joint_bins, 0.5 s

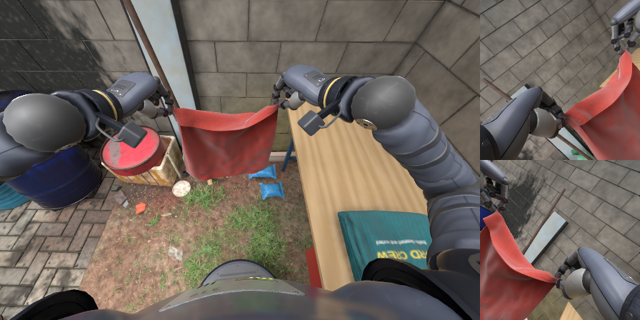R joints 44 48 -29 141 40 -77 40, 479 -131 1213, 46 21 -86, 78 37 50, 0, tips 10 42 122, 17 53 124, 7 45 63, -10 43 56, -22 42 51. L joints 63 61 -52 142 40 -66 55, 478 131 1214, 46 -21 -86, -78 37 -50, 0, tips 17 -42 123, 17 -52 125, 7 -45 63, -10 -43 56, -22 -42 51. Torso joints 796. Base. Head -5 55. Camera 118 -6 1497, 57 -5 -82, -9 -100 0

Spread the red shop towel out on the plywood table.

128 129 129 129 129 127 128 0 128 128 128 128 128 128 128 128 128 128 128 128 128 128 128 128 128 128 129 128 128 128 0 128 128 128 128 128 128 128 128 128 128 128 128 128 128 128 128 207 128 128 128 128
